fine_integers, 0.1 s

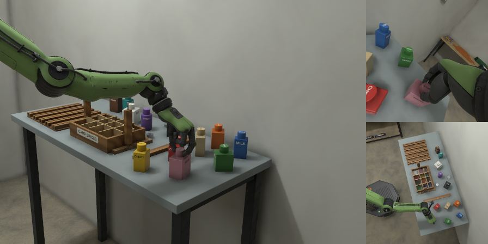R 500 -627 88, 1 0 -100, 9 -100 0, 23, tips 15 26 124, 24 64 125, 6 65 125, -10 40 60. Base. Camera -470 -1215 557, 81 49 -32, 53 -85 4
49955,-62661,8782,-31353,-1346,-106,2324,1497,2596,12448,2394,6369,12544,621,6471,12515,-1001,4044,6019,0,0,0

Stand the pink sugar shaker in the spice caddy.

49955,-62692,8857,-31372,-1331,-88,834,1594,3515,12229,2321,5918,12416,613,5989,12388,-1001,4147,5717,2,0,-3
